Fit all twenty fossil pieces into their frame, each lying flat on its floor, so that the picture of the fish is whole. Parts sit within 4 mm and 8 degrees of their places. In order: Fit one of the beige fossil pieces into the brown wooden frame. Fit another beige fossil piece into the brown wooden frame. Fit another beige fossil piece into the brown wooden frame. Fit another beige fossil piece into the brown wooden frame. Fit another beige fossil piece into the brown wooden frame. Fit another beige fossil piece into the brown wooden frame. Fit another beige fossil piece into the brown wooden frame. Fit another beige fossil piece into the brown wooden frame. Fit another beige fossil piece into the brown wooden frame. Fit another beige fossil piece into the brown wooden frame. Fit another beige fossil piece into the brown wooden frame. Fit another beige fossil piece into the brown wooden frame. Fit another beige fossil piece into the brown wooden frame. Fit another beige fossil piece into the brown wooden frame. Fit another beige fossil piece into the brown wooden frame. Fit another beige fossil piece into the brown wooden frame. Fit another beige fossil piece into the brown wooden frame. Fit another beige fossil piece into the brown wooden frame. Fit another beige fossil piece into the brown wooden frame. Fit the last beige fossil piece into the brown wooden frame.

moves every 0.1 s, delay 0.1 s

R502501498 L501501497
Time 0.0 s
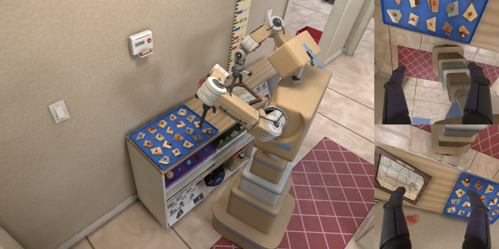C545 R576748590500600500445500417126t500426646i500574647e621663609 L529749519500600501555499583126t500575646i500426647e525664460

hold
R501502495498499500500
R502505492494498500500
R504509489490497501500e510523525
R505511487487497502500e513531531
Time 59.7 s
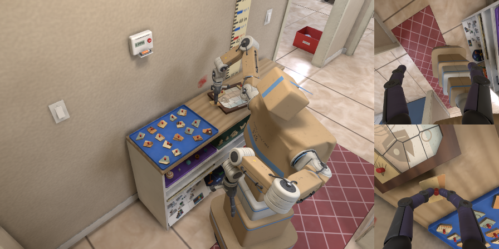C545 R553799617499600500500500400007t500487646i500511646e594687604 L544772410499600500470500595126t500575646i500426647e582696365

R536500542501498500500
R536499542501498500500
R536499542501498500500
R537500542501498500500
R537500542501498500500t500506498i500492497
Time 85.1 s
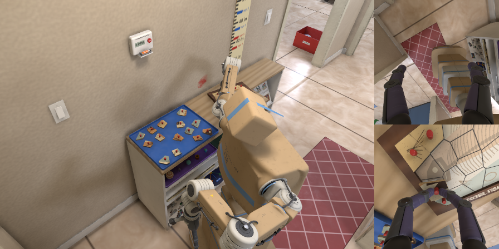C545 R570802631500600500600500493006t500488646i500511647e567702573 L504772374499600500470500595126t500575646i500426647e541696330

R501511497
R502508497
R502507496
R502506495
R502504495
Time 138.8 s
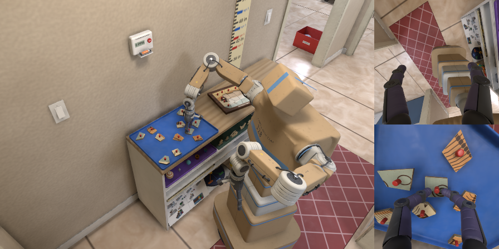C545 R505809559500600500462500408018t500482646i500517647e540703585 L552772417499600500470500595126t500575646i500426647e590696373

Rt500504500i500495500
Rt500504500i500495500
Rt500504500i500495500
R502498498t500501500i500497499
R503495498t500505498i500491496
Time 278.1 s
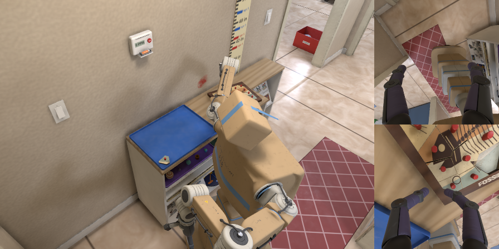C545 R565802620500600500599500488030t500476646i500523646e563697565 L499772369499600500468500595126t500575646i500426647e536696325

R493501489
R486501478
R478501467
R471501459
R468501455
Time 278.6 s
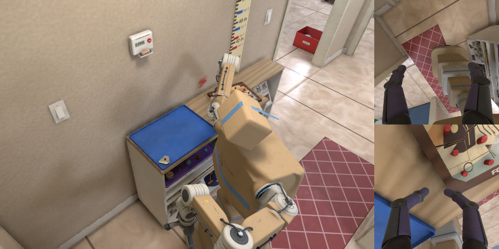C545 R557802610500600501599500488030t500476646i500523646e562692563 L499772369499600500468500595126t500575646i500426647e536696325

R467501454
R467501454
R467501454
R467501455e482501504
R465501456500501501500
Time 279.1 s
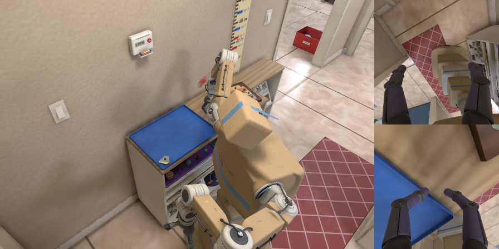C545 R539802587500600501599500488030t500476646i500523646e557682558 L499772369499600500469500595126t500575646i500426647e536696325

R463500459
R460500462
R456501464499500500500
R455501467
R454501468
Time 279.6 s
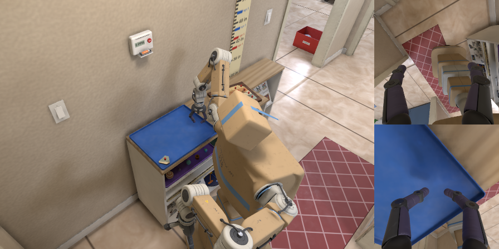C545 R517802567500600501599500487030t500476646i500523646e549681558 L499772369499600500468500595126t500575646i500426647e536696325

R455500467
R456500464
R458500461
R461501457
R465501453500501501500
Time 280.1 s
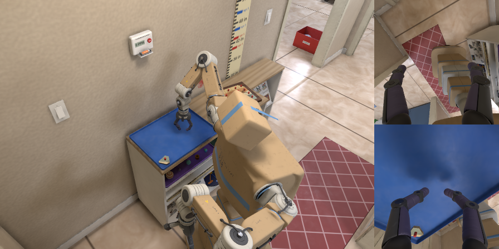C545 R494802550500600501599500487030t500476646i500523646e531687562 L499772369499600500469500595126t500575646i500426647e537696325

R469500451
R475499452e456535497
R479499454e455520486
R482499452e454502474
R483499448
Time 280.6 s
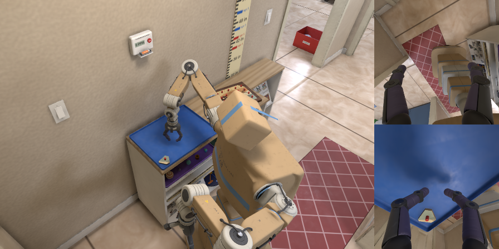C545 R479802527500600501599500485030t500476646i500523646e510700560 L499772369499600500469500595126t500575646i500426647e537696325

R484501444499500501500
R483502444
R485503452e469504464
R489504466e480509478
R493504479
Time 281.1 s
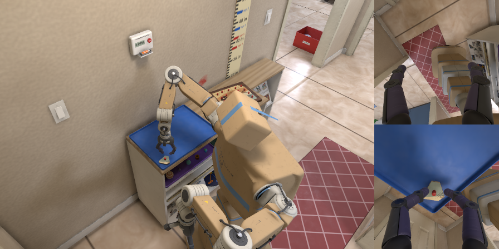C545 R471804503500600502599500485030t500476646i500523646e489694537 L499772369499600500468500595126t500575646i500426647e536696325

R498503490
R501501496499500500500
hold
hold
hold
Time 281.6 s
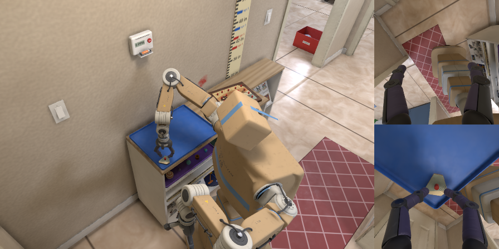C545 R469805500500600500599500485030t500476646i500523646e486695533 L499772369499600500469500595126t500575646i500426647e537696325

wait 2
R502505498t500505500i500496500
R502510498
R502512498t500505500i500496500
R503512498t500505500i500496500
R503509498t500505500i500496500
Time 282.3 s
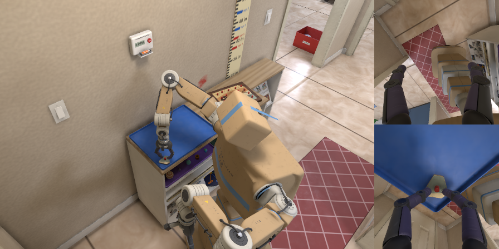C545 R469808499500600500599500485021t500481646i500519646e484697532 L499772369499600500468500595126t500575646i500426647e537696325

Rt500505500i500496500
R502501498t500505500i500496500
Rt500505500i500496500
R502500498t500505500i500496500
R502498498t500501499i500498499
R503495498t500505497i500491496
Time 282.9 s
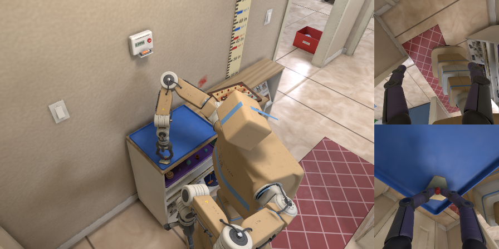C545 R469810499500600500599500485009t500489646i500514647e483699532 L499772369499600500469500595126t500575646i500426647e537696325

R503491498t500509495i500485493
R502490498t500510496i500485494
R502491498
hold
hold
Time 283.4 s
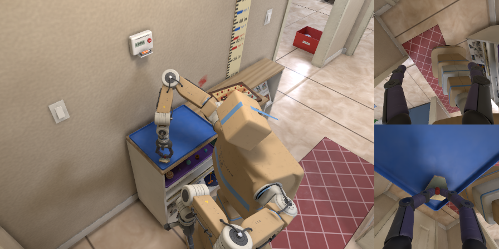C545 R469806499500600500599500485007t500490645i500513646e485696533 L499772369499600500468500595126t500575646i500426647e537696325

Rt500509496
hold
R502498498
R503492498
R503485498
R502483497
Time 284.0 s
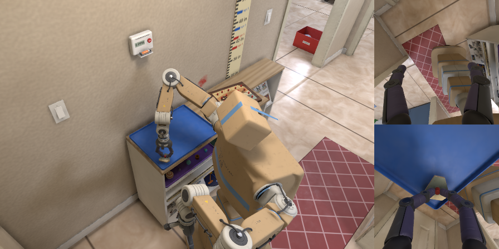C545 R469805500500600500599500485007t500490645i500513646e486695533 L499772369499600500469500595126t500575646i500426647e537696325

R502484497
R502490498
hold
hold
hold
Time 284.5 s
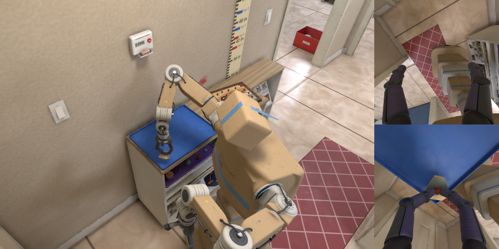C545 R469798500500600500599500485007t500490645i500513646e489691534 L499772369499600500468500595126t500575646i500426647e537696325

R503500497 B497499500
B486494500
B471488500
B458482500
B451480500
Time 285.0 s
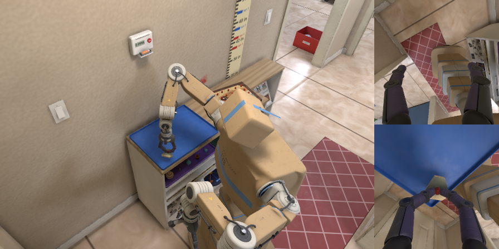C545 R475798505500600501599500485007t500490645i500513646e494691539 L505772374500600500468500595126t500575646i500426647e541696329

B449479500
B452480500
B462484500
B476490500
hold
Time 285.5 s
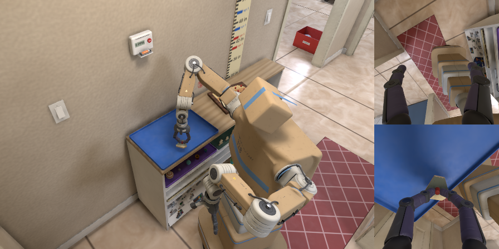C545 R495798522500600500599500485007t500490645i500513646e513691555 L525772391499600500468500595126t500575646i500426647e561696346

hold
hold
hold
hold
hold
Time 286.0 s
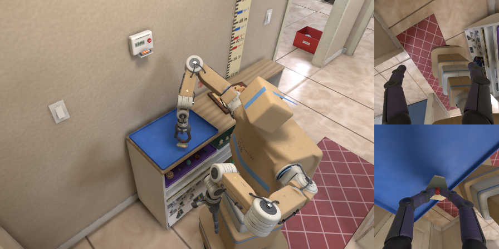C545 R495798522500600500599500485007t500490645i500513646e515691557 L525772392499600500469500595126t500575646i500426647e563696347

hold
R504500502500502500500 L503501499
R507501507500504500500
R511501518500509500500
R515501528500514500500
